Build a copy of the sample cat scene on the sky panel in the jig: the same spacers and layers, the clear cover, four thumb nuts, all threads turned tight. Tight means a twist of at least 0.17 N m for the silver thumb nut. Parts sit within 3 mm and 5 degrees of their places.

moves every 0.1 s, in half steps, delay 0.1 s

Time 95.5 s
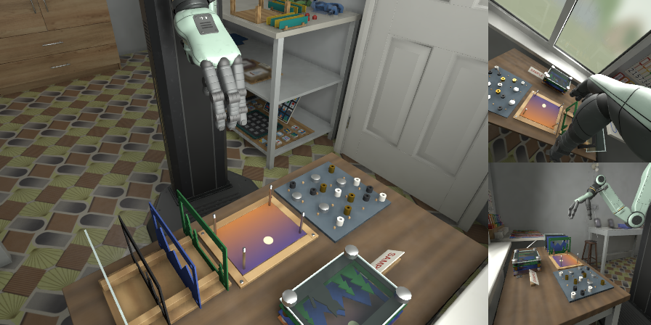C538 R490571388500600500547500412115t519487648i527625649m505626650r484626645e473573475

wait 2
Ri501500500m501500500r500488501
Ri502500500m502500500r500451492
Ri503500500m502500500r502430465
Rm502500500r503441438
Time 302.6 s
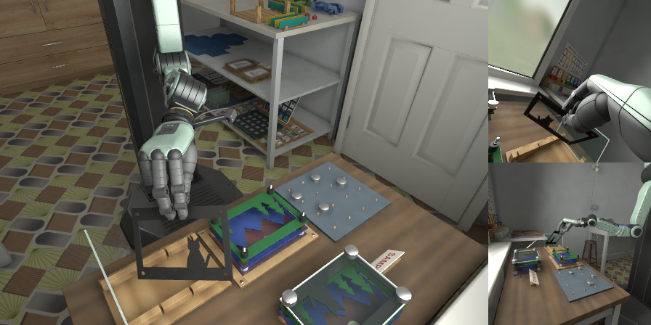C538 R473601347508575435481437425000t519547648i530564650m508563650r487551567e447593487

R530520529468470494500
R527520528468470494500
R522520528470474496500
R520518528473478498500
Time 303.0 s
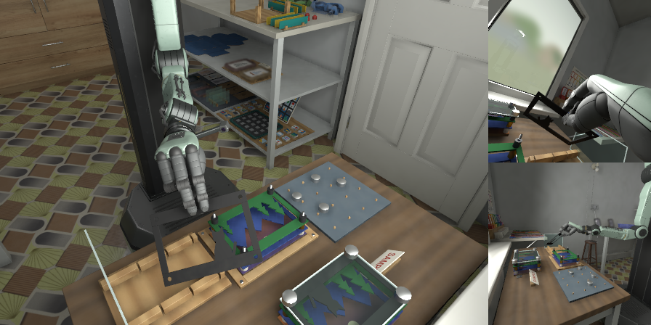C538 R480604353526558423494421439000t519547648i530564650m508563650r487551567e444595498

R524520529473476498500
R527522534471474499500
R527522540468474500500
R528522543466474500500
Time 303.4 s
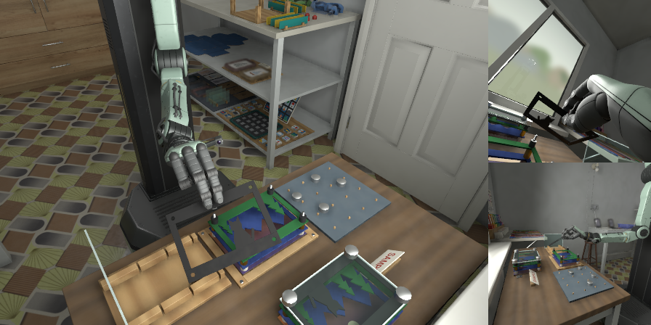C538 R486608360541540418504410458000t519547648i530564650m508563650r487551567e443595501

R529526545467474498500
R529528547467476498500
R529530547468480496500
R527534545471488493500
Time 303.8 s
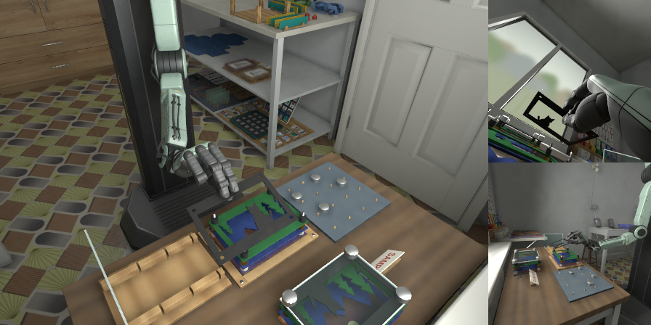C538 R493612371556518419508402484000t519547648i530564650m508563650r487551567e443594497

R524536542476494490500
R517534533484496491500
R510526520492500491500
R506516508
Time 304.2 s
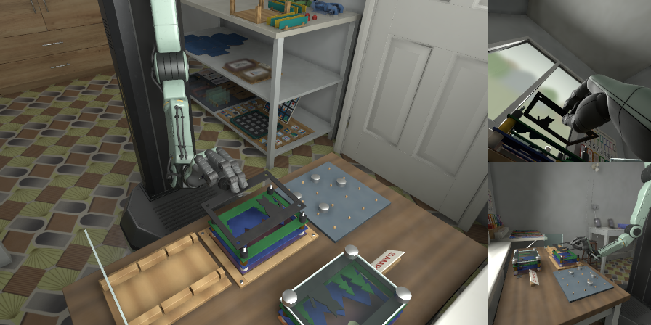C538 R497619380559501419501400500000t519547648i530564650m508563650r487551567e446593488

R504506501
hold
hold
hold
R502508501
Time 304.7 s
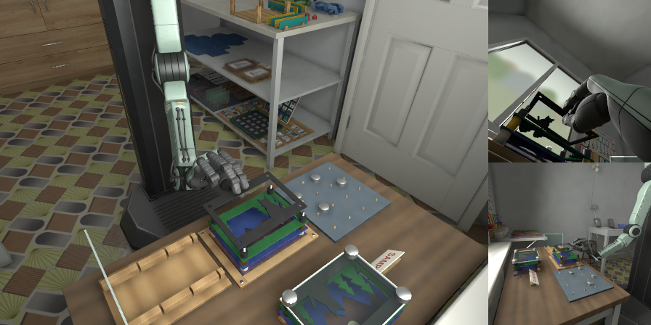C538 R498620380559500419500400500000t519547648i531564650m508563650r487551567e446593485

R504514501500502500500
R503518499
R501520498
R501516498
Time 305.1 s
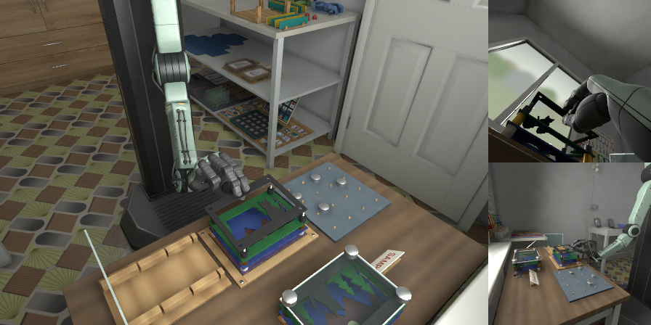C538 R498623381558500419500400500000t519547648i530564650m508563650r487551567e447592483

R500512500t501517494i498493497m499490495
R500506500t500506498i499498499m500497498
Rt500499500i500501500m500501500
hold
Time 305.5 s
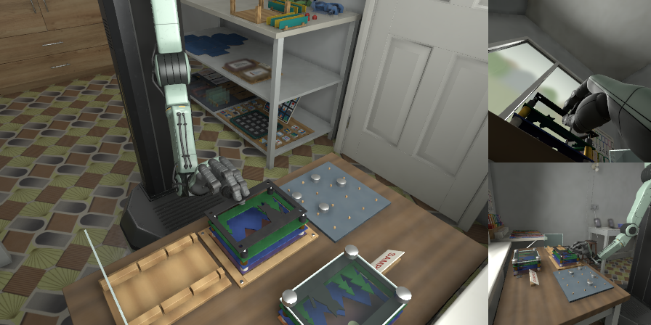C538 R498625380558500419500400500000t519546648i530564649m508563650r487551567e448591479

Ri500501500
Rt500500499i500501500m500501500
Rt500498500i500503500m500503500
Rt500493500i500506500m500509499r500499503
Ri500506500r500497507
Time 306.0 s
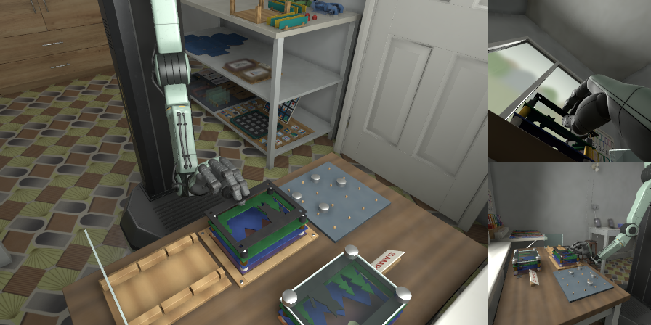C538 R498625380558500419500400500003t519544648i530566650m508566651r487551567e448591479

Rt500496500m500505499r500497508
R500500500t500499500m500501500r500499507
R500500500r500500505
Rt500498501r500500504
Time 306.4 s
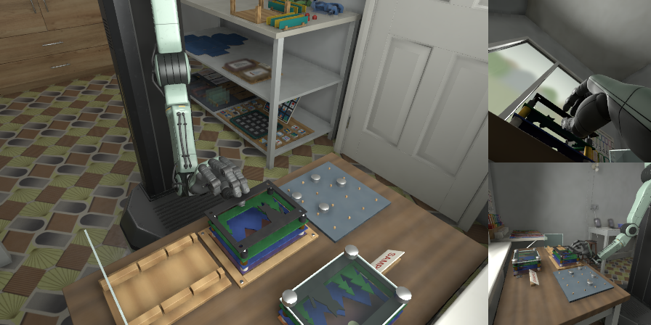C538 R498625380558500419500400500013t519540648i530572650m508573649r487548576e448591479

R500498500
R499498502
R492500510
R485500520
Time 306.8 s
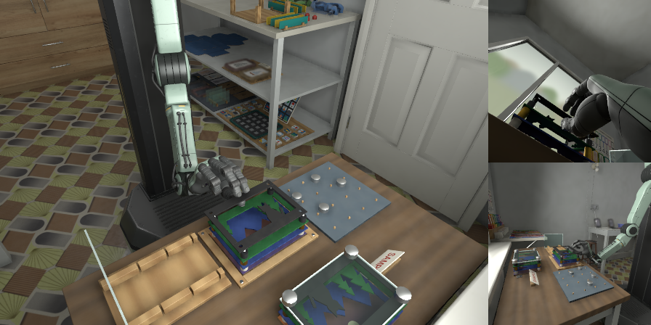C538 R498625381558500419500400500014t519539649i530572650m508573650r487548580e448592480

R481498525500498500500t500501500
R483498526
R489500515
hold
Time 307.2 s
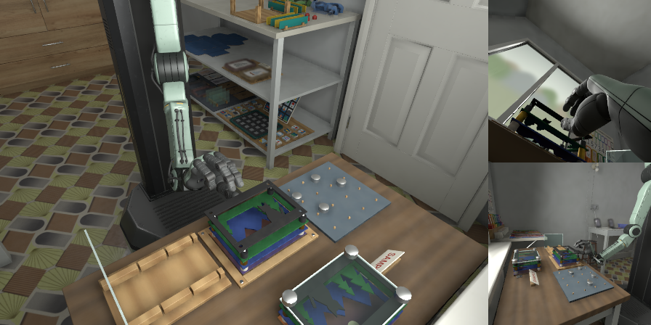C538 R494625386559500419500400500014t519539649i530572650m508573650r487548580e446593487

hold
hold
R501492503499504497500t500498500i500502500m500501500
R502484507497510497500t500497500i500503500m500502500
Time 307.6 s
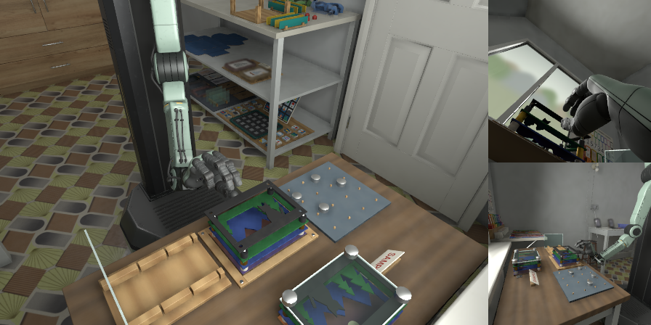C538 R494625386559500419500400500014t519540649i530572650m508573650r487548580e445593487

R502472513496518494500
R503460516496524494500
R510460508503528503500
R515466499510530509500
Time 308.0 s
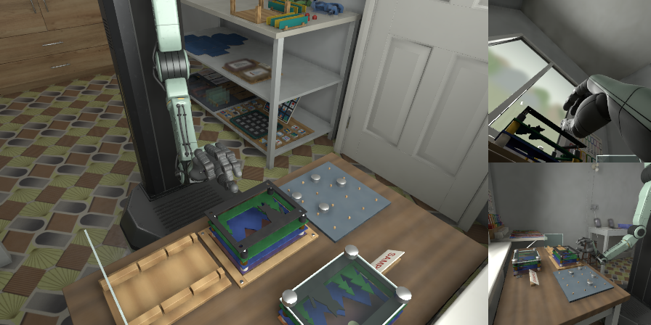C538 R494619388548496412497400503019t519537649i530575650m508575650r487548580e445594496

R521470492514526515500
R533480483519518525500
R539486477522512535500
R541488478523506539500
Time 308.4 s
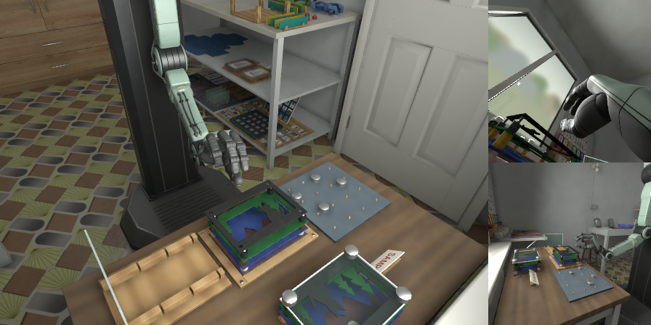C538 R499613386530511405509401491019t519537649i530575650m508575650r487548580e440595508

R541490478522500541500
R538494479522496541500
R532494481520494540500
R526494483520492540500
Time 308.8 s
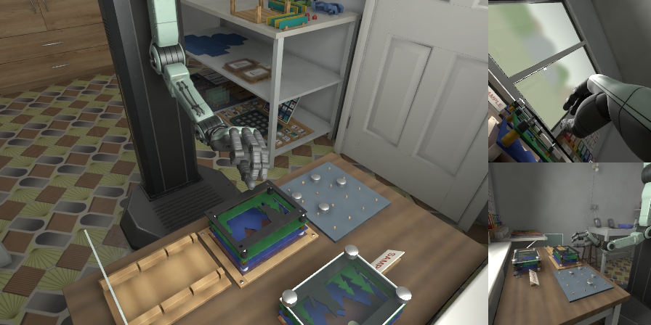C538 R507612381521536409538411474019t519537649i530575650m508575650r487548580e438594511

R518496489515492530500
R509498497509494518500
R504500499506498513500
R501498496505498510500
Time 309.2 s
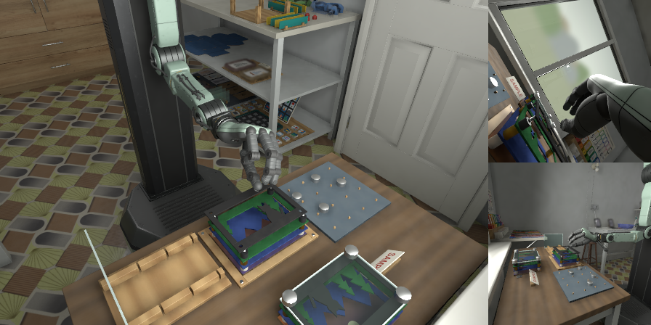C538 R511612379516550415558426467019t519537649i530575650m508575650r487548580e439594510

R501500496506498508500
R505498497506496508500
R506498500505494510500
R504498499505494510500
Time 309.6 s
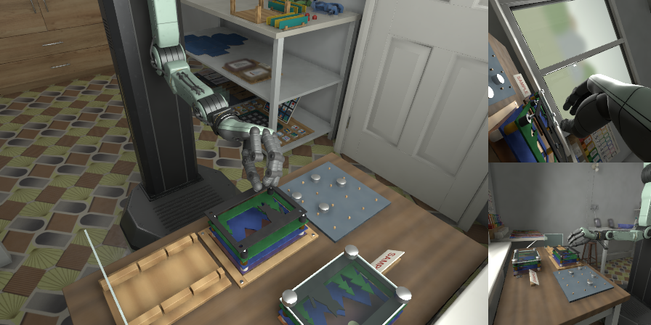C538 R511612378513555417564432465019t519537649i530575650m508575650r487548580e440595509

R505498497510494514500
R506498500517490525500
R506498502521484532500
R503500503525480533500
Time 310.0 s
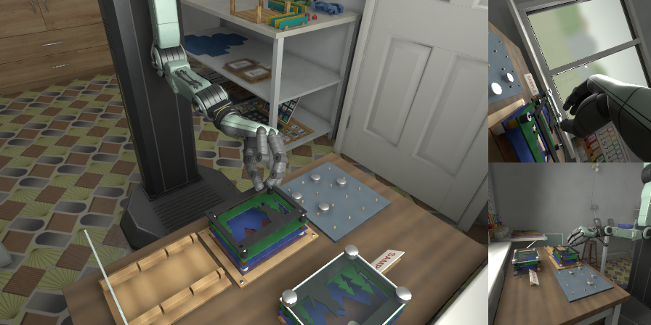C538 R512612378510563423575444464019t519537649i530575650m508575650r487548580e441595507

R504500508525478532500
R506502513526474530500
R508504515529470528500
R510506516531468527500
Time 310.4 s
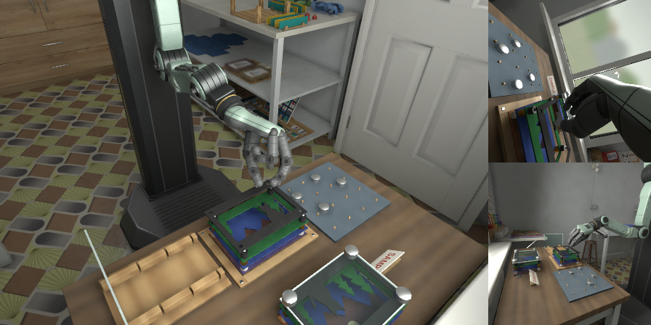C538 R513613381505578437591471471019t519537649i530575650m508575650r487548580e445594498

R511506516532462525500
R515508513532456523500
R516510509534454519500
R515510505532454517500
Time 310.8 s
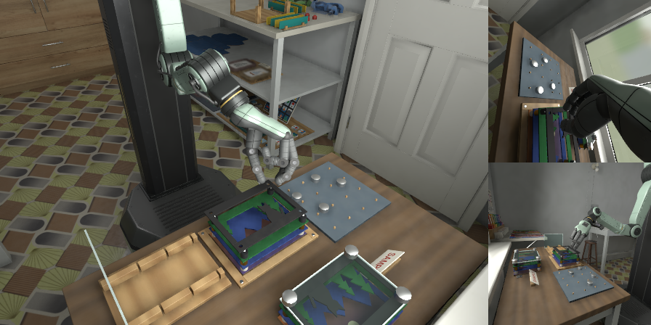C538 R516615385504590457600494495019t519537649i530575650m508575650r487548580e452592481

R513508498531452514500
R512508496532452513500
R510506495530454510500
R506502494527460507500
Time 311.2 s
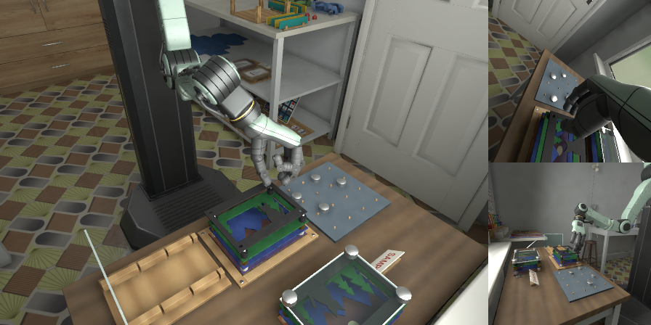C538 R519618387504598480595502531019t519537649i530575650m508575650r487548580e459584460

R502500494524468504500
R501500496518476502500
R501500498512484502500
R500498500508490501500
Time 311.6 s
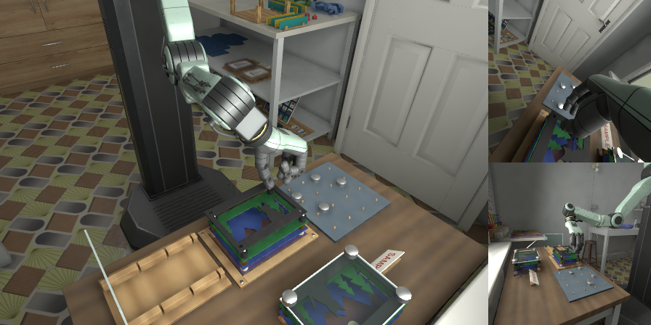C538 R519618386503600499583498555019t519537649i530575650m508575650r487548580e464573445

hold
hold
hold
hold
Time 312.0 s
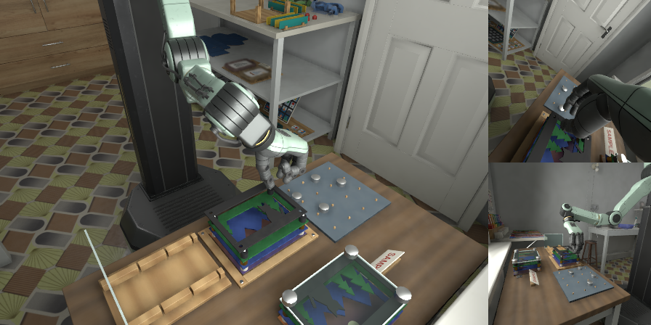C538 R519618386503600503581496559019t519537649i530575650m508575650r487548580e465571443

hold
R501508498
R499514497
R498518499500498500500
R498520499
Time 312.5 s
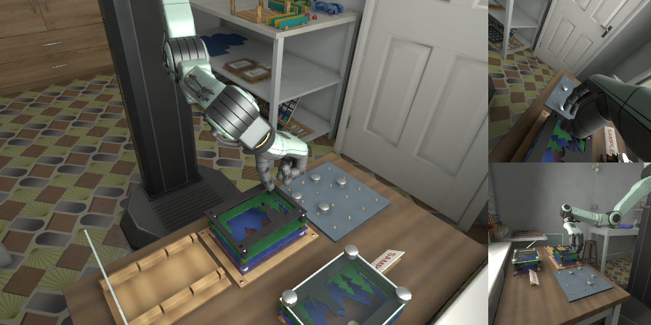C538 R519620386503600503581496559019t519537649i530575650m508575650r487548580e465571442

R500518500
R500514500
hold
hold
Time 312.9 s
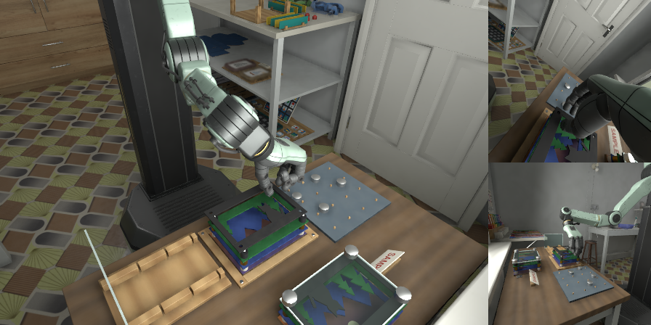C538 R519624386503600503580496559019t519537649i530575650m508575650r487548580e465571442

R500500500t500503500i500499500m500499500
Rt500507500i500496500m500495500
hold
Rt500506500i500496500m500495500
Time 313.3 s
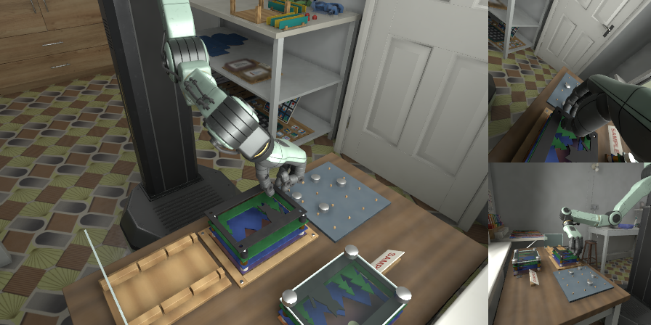C538 R519624386503600503580496559012t519541649i530573650m508572650r487548580e465571442

Rt500501500i500496500m500498500
Ri500498500m500500499
Rt501510497i500497499m500496498r500500499
Rt502519494i499494498m500492497r500500497
Rt503525490i498491496m499489495r500500496
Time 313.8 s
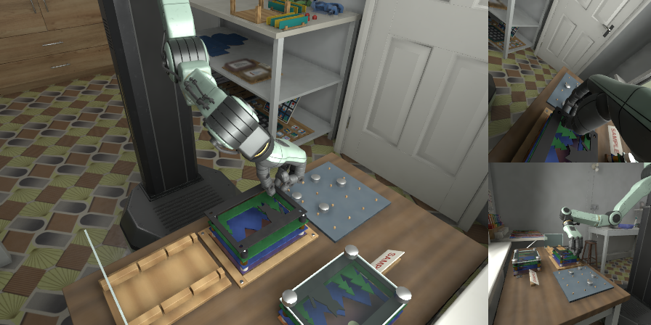C538 R519624386503600503580496559008t519543649i531570650m508571649r487548579e465571442

Rt502523491i498490496m499489495
Ri498489496m499488495r500500497
Rr500500497
Rr500500497
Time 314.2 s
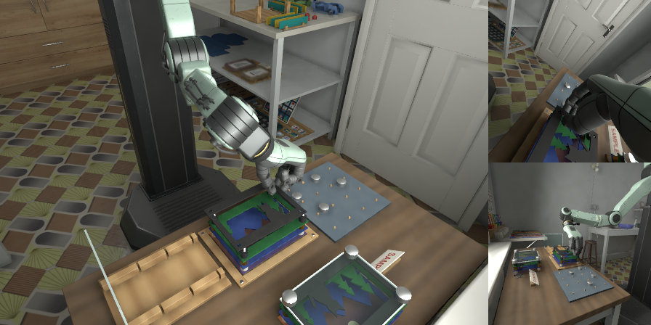C538 R519624386503600503580496559006t520545648i530571650m508570650r487548575e465571443

Rr500501497
R500498500r500501497
R500492500
R500486500r500501497
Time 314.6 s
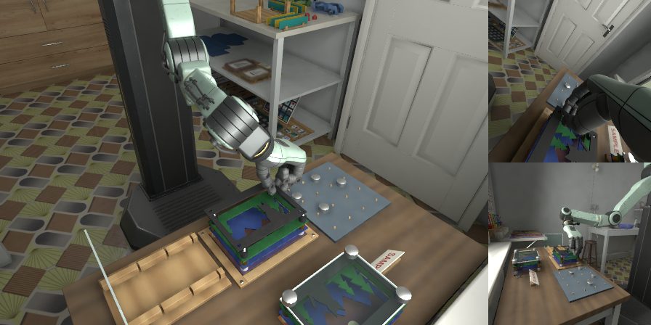C538 R519624386503600503580496559006t520545648i530571650m509570650r487549571e465571442

R500484500
R500486500
R500492500r500502499
hold
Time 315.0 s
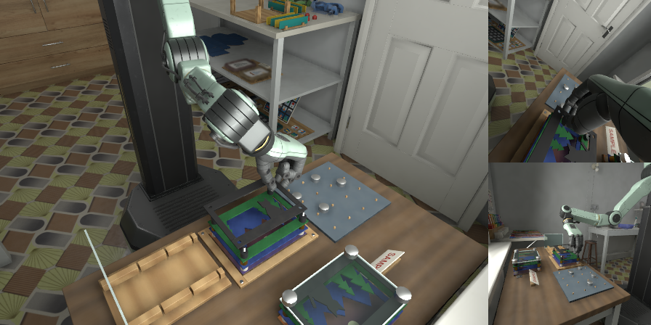C538 R519620386503600503580496559006t520545648i530571650m509570650r487550568e465571442

hold
R503500499500504500500
R506498496500510500500
R509498492498518499500
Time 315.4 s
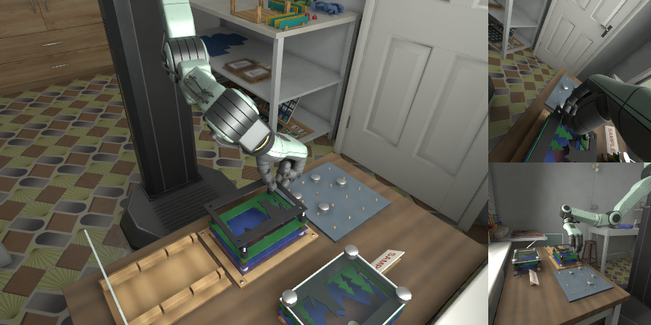C538 R520620386503600503582496557006t520545648i530570650m509570650r487552568e465571442

R514500488498528499500
R519500481500538500500
R523498476500546500500
R523500470500554500500
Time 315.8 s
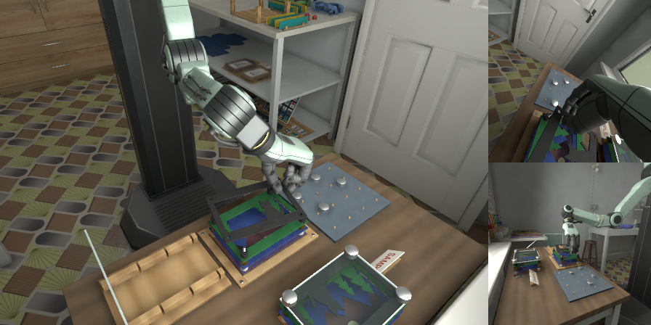C538 R523620382504600502593496536006t520545648i530570650m509570650r487552568e464573445

R523500463498560499500
R518498459498562499500
R514498458498562499500
R508498456498564499500
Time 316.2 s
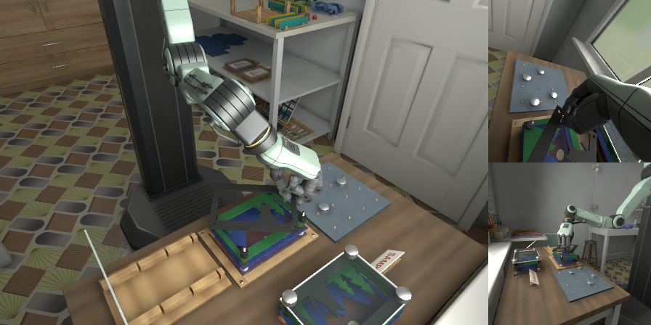C538 R527620374504600500600496491006t520545648i530570650m509570650r487552568e463577450

R502498456498564499500
R496498454498564499500
R491500457497564501500
R486500460497564501500
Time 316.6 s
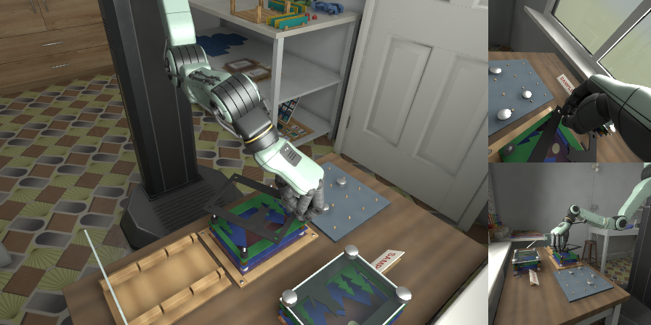C538 R527620364503600499583497445006t520545648i530570650m509570650r487552568e464579454

R481498460497564501500
R475500462497562501500
R469500465497562501500
R466500470497564501500
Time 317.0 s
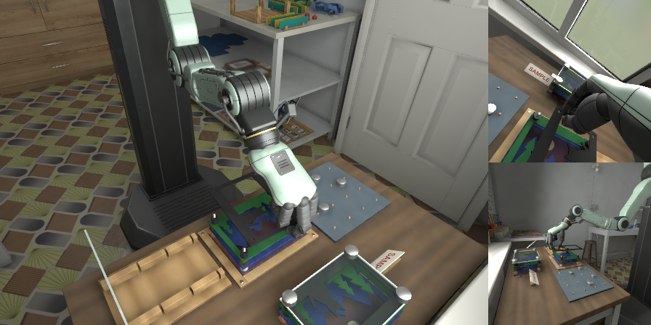C538 R522620355502600497548497413006t520545648i530570650m509570650r487552568e465580456

R462500475497564501500
R460500481499564502500
R456500486499564502500
R455500489499564504500
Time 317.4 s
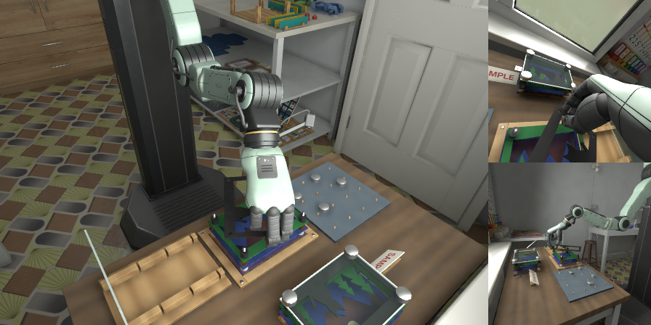C538 R514620350501600496501496400006t520545648i530570650m509570650r487552568e468580457

R453500495501564504500
R453498501501564503500
R454500506499562502500t501521492
R458500512499556502500
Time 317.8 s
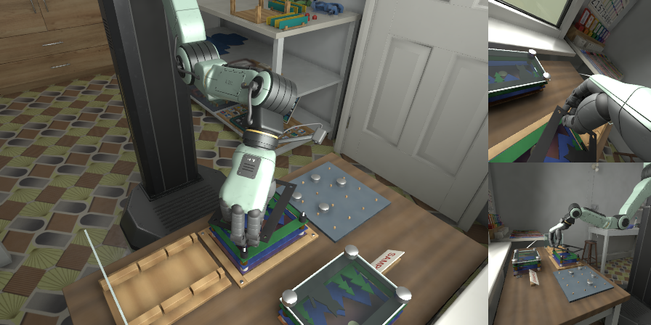C538 R503620349499600496454496411006t520545648i530570650m509570650r487552568e471577454

R464500513501550503500
R473498512501542503500
R479498512501532503500
R486500510503522503500
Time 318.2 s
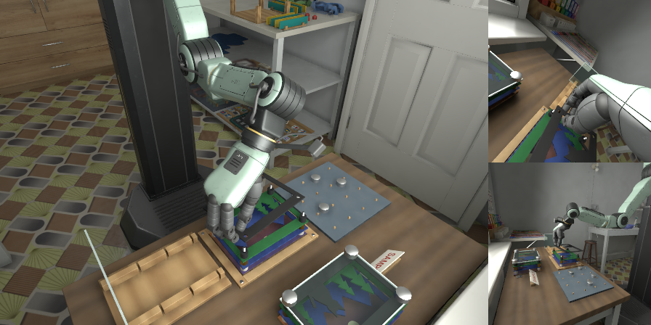C538 R496620352498600496426496433006t519545648i530570650m509570650r487552568e473575451

R492500506502514501500
hold
R497500501
hold
hold
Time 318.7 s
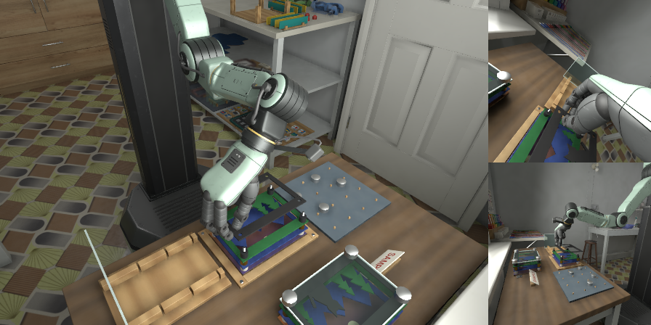C538 R494620353497600497421496439006t519545648i530570650m509570650r487552568e474573450

hold
R503502497502500501500
R505504491
R506508487503502503500
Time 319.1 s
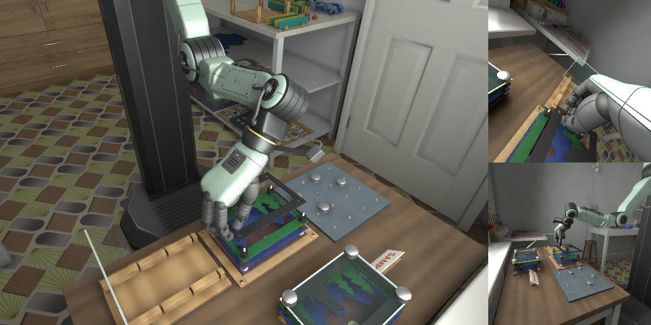C538 R495620352497600498421496439006t519545648i530570650m509570650r487552568e475573449

R507510485
R509506486504500501500
R505504491
hold
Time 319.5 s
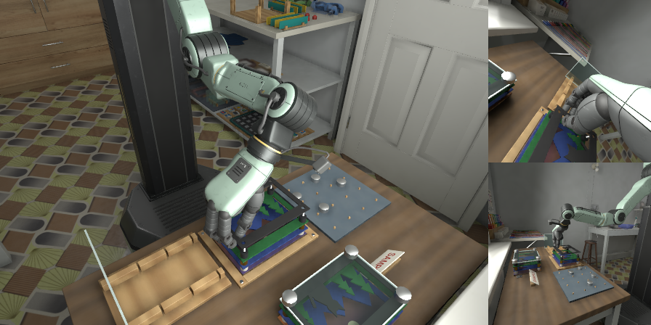C538 R496622349495600501420496440006t519545648i530570650m509570650r487552568e477569445

R500500500
hold
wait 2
R501502498500502500500
R499506497
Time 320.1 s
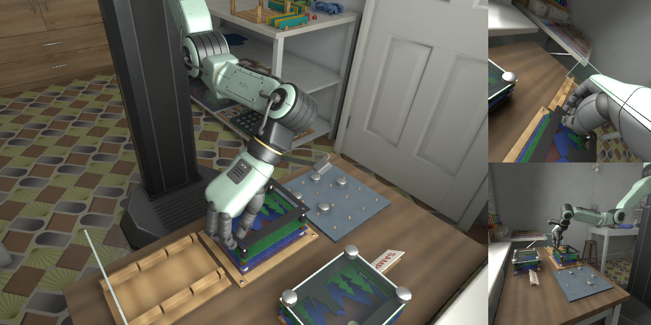C538 R496622349495600501420496439006t519545648i530570650m509570650r487552568e477568445

R499508497
R500510500
R500508500
R500508500
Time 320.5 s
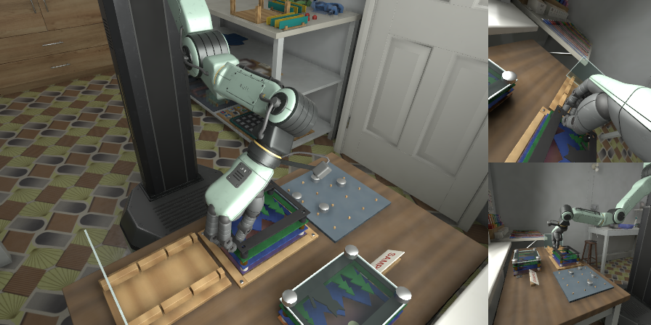C538 R496624349495600501420496440006t519545648i530570650m509570650r487552568e477568444

hold
R500502500
hold
hold
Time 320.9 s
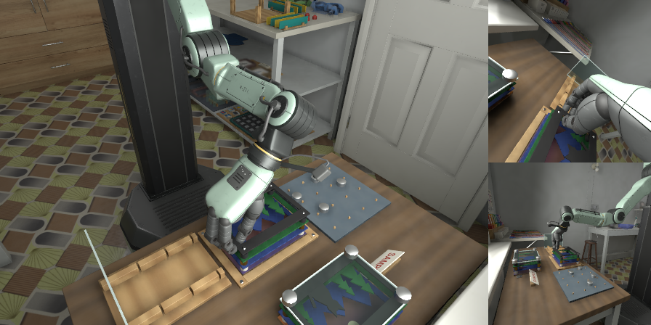C538 R496625349495600501420496440006t519545648i530570650m509570650r487552568e477568444

hold
R500504500
R500508500
R500508500
